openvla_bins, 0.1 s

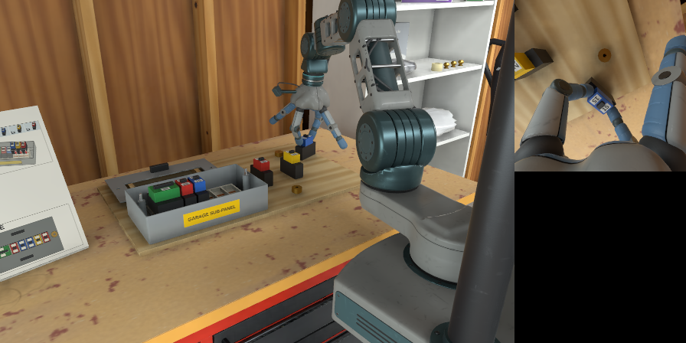R 142 -101 1275, -6 89 45, 65 -31 70, 40, tips 0 -29 157, 124 0 138, 0 30 158, -124 0 138. Base. Camera 476, -1 -92 -39

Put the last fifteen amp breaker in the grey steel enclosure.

128 128 128 128 128 128 35 128 127 127 128 128 128 128 126 127 128 128 128 128 128 128
